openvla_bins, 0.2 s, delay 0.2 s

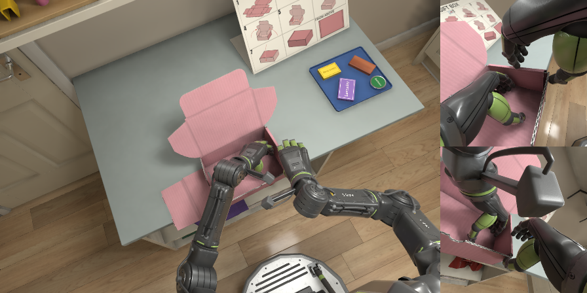R 201 46 970, 15 6 99, -28 -96 10, 56, tips 14 11 124, 21 81 125, 4 82 125, -12 82 122, -28 85 109. L 148 57 1043, 39 39 83, -34 90 -27, 64, tips 15 -7 124, 21 -87 125, 4 -86 125, -13 -87 122, -27 -89 109. Base. Camera 1867, -9 -38 -92

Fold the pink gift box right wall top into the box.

129 129 133 124 130 128 145 128 129 129 128 128 128 128 128 128 128 128 128 128 128 128 128 128 126 128 128 128 175 128 129 128 128 128 128 128 128 128 128 128 128 128 128 128 128 128 128
